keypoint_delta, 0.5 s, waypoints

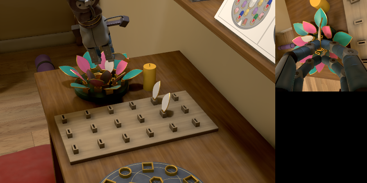R -90 532 1056, 16 88 46, 12 44 -89, 0, tips 18 -7 146, 18 6 146, -18 6 146, -18 -6 146. Base. Camera 678, 0 52 85, 100 0 0

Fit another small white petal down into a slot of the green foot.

R465516523508461545478467561t500505497i500491496m500493497r500507497 B500500500
